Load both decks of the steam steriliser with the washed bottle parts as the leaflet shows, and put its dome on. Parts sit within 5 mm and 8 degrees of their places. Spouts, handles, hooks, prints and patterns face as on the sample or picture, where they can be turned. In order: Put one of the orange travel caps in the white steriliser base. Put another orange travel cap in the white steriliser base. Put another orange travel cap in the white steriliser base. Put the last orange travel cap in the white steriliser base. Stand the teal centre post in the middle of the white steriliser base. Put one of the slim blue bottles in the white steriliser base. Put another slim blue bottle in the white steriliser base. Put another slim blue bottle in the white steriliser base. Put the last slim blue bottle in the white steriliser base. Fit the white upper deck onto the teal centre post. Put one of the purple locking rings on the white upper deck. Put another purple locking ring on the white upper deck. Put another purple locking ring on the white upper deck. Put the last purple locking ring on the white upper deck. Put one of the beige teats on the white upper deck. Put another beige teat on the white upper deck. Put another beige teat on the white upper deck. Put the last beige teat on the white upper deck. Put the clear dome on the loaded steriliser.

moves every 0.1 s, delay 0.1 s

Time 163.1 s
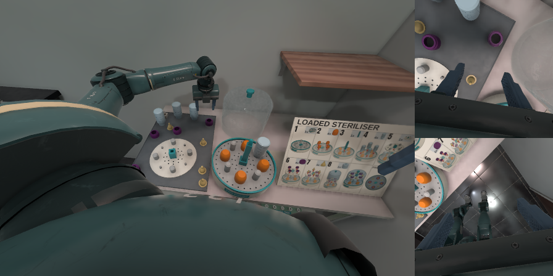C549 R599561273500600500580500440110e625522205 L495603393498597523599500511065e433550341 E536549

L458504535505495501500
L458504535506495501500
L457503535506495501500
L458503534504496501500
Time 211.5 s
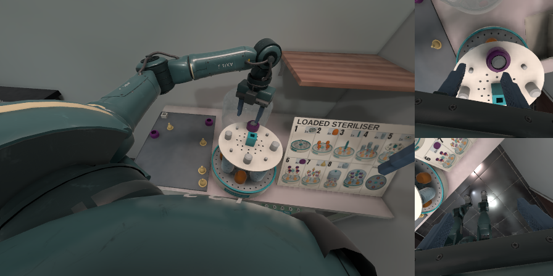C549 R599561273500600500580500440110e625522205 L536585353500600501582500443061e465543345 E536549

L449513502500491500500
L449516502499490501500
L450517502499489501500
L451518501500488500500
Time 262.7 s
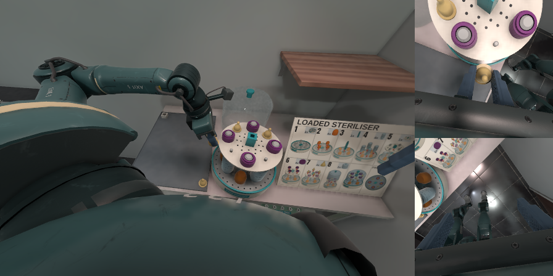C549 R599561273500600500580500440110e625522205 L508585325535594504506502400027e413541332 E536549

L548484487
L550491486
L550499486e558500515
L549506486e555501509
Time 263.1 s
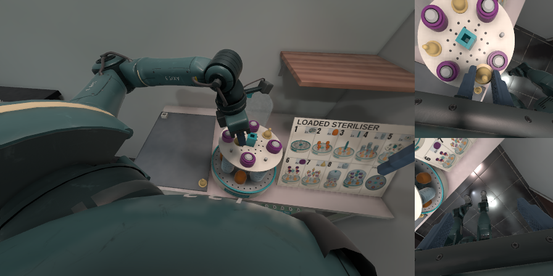C549 R599561273500600500580500440110e625522205 L529579319535594504507501400027e438542343 E536549

L546514486
L540520488
L526521492
L512517496
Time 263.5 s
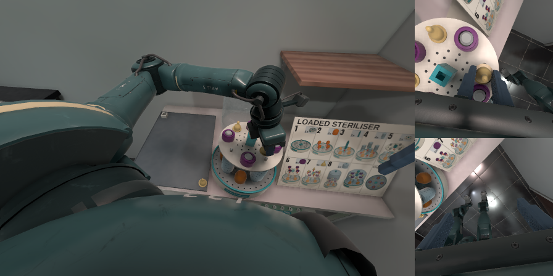C549 R599560273500600500580500440110e625522205 L548585314534594504507502400027e461543345 E536549

L503510499
hold
hold
hold
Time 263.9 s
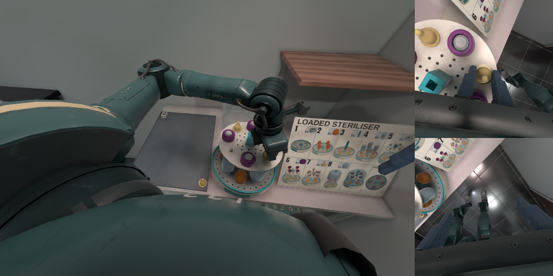C549 R599560273500600500580500440110e625522205 L550588313535594504507502400027e464546345 E536549

L500507501
L501513502
L501515502500500499500
L500513501
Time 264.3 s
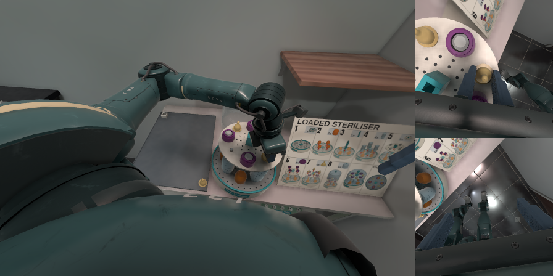C549 R599560273500600500580500440110e625522205 L550592314535593504507502400027e464548345 E536549

L499508500
hold
hold
hold
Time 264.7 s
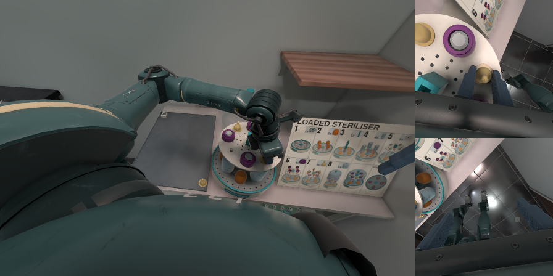C549 R599560273500600500580500440110e625522205 L550595314536593504506502400027e463550344 E536549

L500500500500500500519
hold
hold
hold
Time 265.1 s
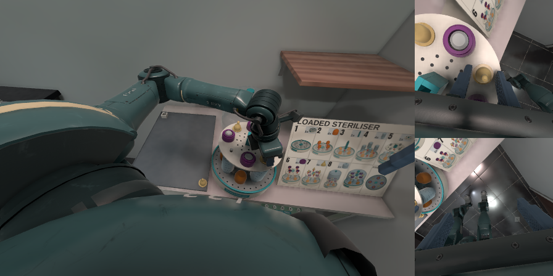C549 R599560273500600500580500440110e625522205 L550595314536593504506502400045e463550344 E536549

L500495500
L500488500
L498479500
L494472501500501501500
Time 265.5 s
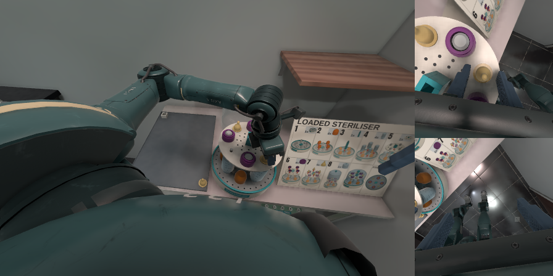C549 R599560273500600500580500440110e625522205 L550591314536593504506501400046e463549345 E536549

L481474501500504502500
L464482500500509502500
L453492500500513503500
L450502500500516504500e451495496
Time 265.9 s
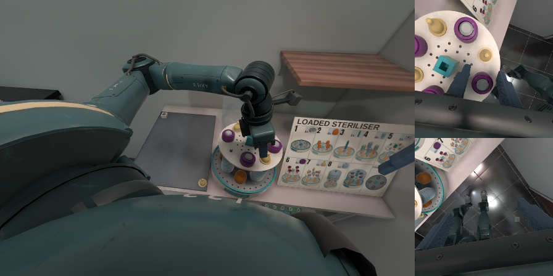C549 R599561273500600500580500440110e625522205 L538582314534594501497502400046e456543345 E536549

L450510499500518505500
L453517499500518505500
L455524500501518505500
L457528500501518505500
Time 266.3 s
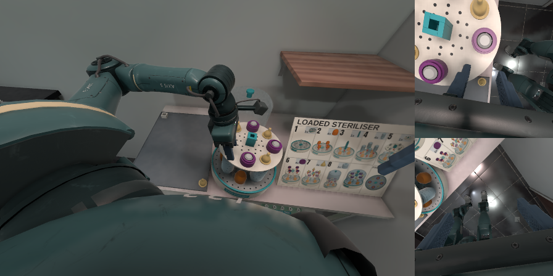C549 R599561273500600500580500440110e625522205 L517587314526596494471502404046e435543342 E536549

L460532500502518504500
L465537499502517504500
L471542500502515504500
L478545500501511503500
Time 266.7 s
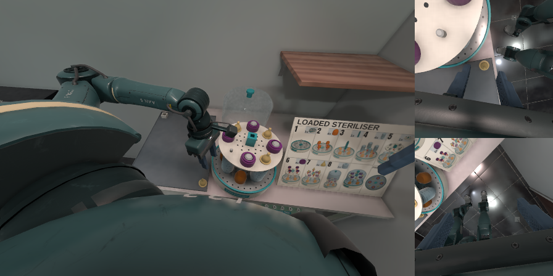C549 R599561273500600500580500440110e625522205 L501603314518598491447502415046e419546335 E536549

L486540500501506501500
L493529500
L498516500
L500506500500500500500
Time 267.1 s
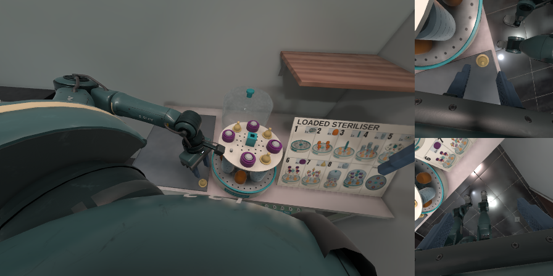C549 R599561273500600500580500440110e625522205 L495618314515598491440502420046e415549332 E536549

hold
hold
L501507500501500501500
L501516499
